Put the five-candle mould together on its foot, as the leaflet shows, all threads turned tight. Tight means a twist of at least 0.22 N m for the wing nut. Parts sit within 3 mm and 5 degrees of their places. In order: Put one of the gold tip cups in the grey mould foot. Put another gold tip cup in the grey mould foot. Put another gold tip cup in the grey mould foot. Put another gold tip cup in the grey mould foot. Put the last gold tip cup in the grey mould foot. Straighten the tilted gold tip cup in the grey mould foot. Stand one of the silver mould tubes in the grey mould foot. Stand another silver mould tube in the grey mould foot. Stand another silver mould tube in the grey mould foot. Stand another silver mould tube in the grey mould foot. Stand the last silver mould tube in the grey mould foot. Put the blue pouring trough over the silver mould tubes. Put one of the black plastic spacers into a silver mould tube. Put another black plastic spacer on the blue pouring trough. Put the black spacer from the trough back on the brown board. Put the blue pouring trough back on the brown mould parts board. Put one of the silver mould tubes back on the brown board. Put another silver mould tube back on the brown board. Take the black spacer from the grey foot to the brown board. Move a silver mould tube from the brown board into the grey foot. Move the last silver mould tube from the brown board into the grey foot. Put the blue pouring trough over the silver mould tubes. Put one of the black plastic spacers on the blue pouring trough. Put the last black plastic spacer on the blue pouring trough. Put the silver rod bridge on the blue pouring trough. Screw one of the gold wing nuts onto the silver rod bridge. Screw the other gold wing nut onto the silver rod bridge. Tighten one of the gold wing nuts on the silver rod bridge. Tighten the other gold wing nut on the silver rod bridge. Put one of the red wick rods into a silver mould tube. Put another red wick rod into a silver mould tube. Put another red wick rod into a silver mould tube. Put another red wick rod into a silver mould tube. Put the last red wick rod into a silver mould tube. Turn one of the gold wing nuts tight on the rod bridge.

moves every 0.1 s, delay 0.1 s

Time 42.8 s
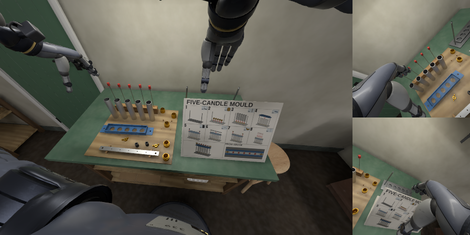C548 R522539331500600500532500595096t515488623i521606624m504606625r487607622l472604602e589502279 L415555354500600500468500405096t515512623i521394624m504394625r487393622l472396602e371563288 E518548

hold
Lm500502500
Li498500500m500519499r500511501l500502501
Li496500500m500544485r500542494l502524507
Li495500500m502556462r502564467l506554496
Lm502542456r503552448l507562468
Li498500500m502519468r502525456l504539454
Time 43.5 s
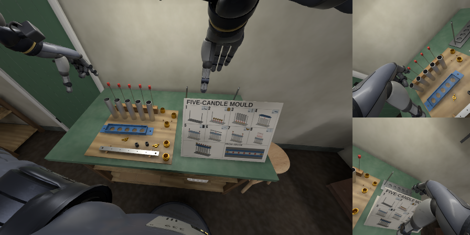C548 R522539331500600500532500595096t515488623i521606624m504606625r487607622l472604602e589502279 L415555354500600500468500405076t515512623i517395624m505447600r488449604l476436606e371563288 E518548

Ll502512463
Lm500501494r500500495l500499483
Lm500500495r500499495l501499494
Rm500498500 Ll500500498
Ri498500500m500481499r500489501l500498501
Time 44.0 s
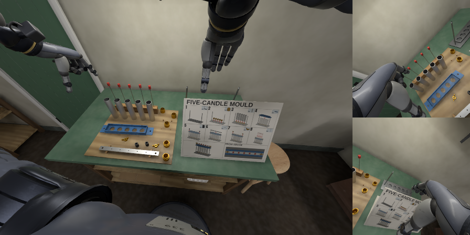C548 R522539331500600500532500595096t515488623i521606624m504606625r487607622l472604602e589502279 L415555354500600500468500405072t515512623i516395624m506457575r490460568l479461560e371563288 E518548

Ri496500500m500456485r500458494l502476507
Ri495500500m502444462r502436467l506446496
Rm502458456r503448447l507438468
Ri498500500m502481468r502475456l504462454
Rl502488462
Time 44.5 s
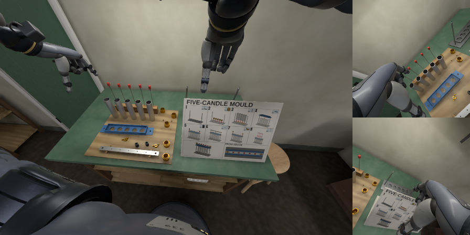C548 R522539331500600500532500595072t515488623i516604624m506545586r490540581l478542587e589502279 L415555354500600500468500405072t515512623i516395624m506457574r490460566l478461560e371563288 E518548

Rm500499494l500500484
Rm500500495r500501495l501500495
R500498500 L500497500
R500492500e500492500 L500492500e500492500
R500483500l500500499e500483500 L500484500e500484500
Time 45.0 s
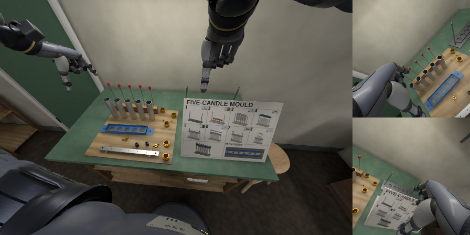C548 R522539331500600500532500595072t515488623i516605624m506543574r490540567l479539560e589502279 L415555354500600500468500405072t515512623i516395624m506457574r490460566l478461560e371563288 E518548

R500476499e500478500 L500477499e500477500
R501474499e500477499 L501474499e500474500
R501476499e500477499 L501475500e500475500
R500478500e500478500 L500477500e500477500
R500479500e500479500 L500478500e500479500
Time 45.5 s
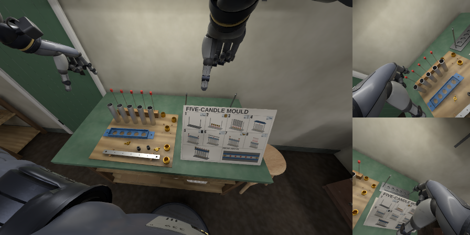C548 R522537331500600500532500595072t515488623i516605624m506543574r490540566l479539560e589503279 L415554354500600500468500405072t515512623i516395624m506457574r490460566l478461560e371563288 E518548

R500479500e500479500 L500479500e500480500
R500479500e500479500 L500479500e500480500
R500480500e500479500 L500481499e500481500
R500485500e501481501 L500486499e501486499
L500493500
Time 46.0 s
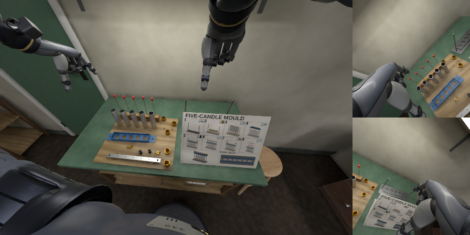C548 R522538331500600500532500595072t515488623i516605624m506543574r490540566l479539560e589503279 L415554354500600500468500405072t515512623i516395624m506457574r490460566l478461560e371563288 E518548

hold
hold
hold
hold
hold
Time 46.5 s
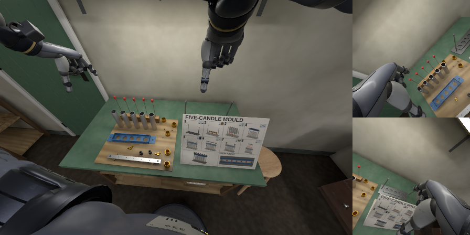C548 R522539331500600500532500595072t515488623i516605624m506543574r490540566l479539560e589502279 L415555354500600500468500405072t515512623i516395624m506457574r490460566l478461560e371563288 E518548

B500500504
B501500513
B503500524
B504500534
L498500500 B504500544
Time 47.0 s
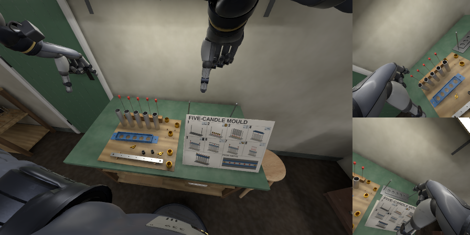C548 R522539331500600500532500595072t515488623i516605624m506543574r490540566l479539560e589502278 L415555354500600500468500405072t515512623i516395624m506457574r490460566l478461560e372563289 E518548

B505500553
R499499499 B506500560
L499500499 B507500566
R499500500 B507500572
B508501576
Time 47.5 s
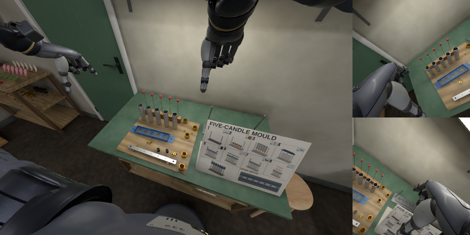C548 R521539331500600500532500595072t515488623i516605624m506543574r490540566l479539560e590502276 L415555354500600500468500405072t515512623i516395624m506457574r490460566l478461560e373563291 E518548

B508501580
B509501581
B509501582
L500499499 B508501581
B508501579
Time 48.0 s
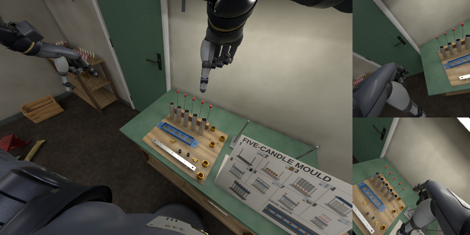C548 R521539331500600500532500595072t515488623i516605624m506543574r490540566l479539560e590502276 L415555354500600500468500405072t515512623i516395624m506457574r490460566l478461560e373563291 E518548

B508501575
B507501570
L501500500 B506500564
B506500557
B505500550
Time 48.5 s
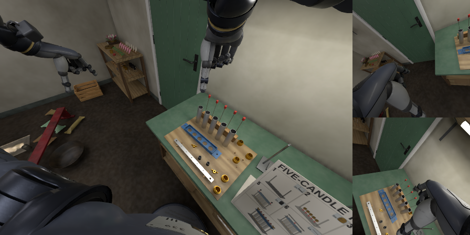C548 R521539331500600500532500595072t515488623i516605624m506543574r490540566l479539560e590502277 L415555353500600500468500405072t515512623i516395624m506457574r490460566l478461560e373563290 E518548

B504500541
L501500500 B503500531
R502499499 B502500521
L502499500 B501500511
L503499500
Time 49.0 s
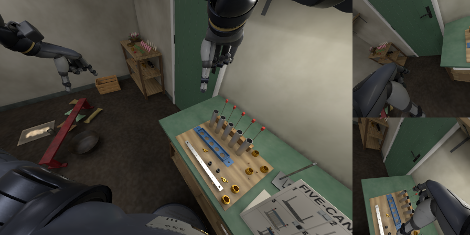C548 R522539331500600500532500595072t515488623i516605624m506543574r490540566l479539560e589502279 L415555354500600500468500405072t515512623i516395624m506457574r490460566l478461560e372563288 E518548

hold
hold
hold
L499500500
hold
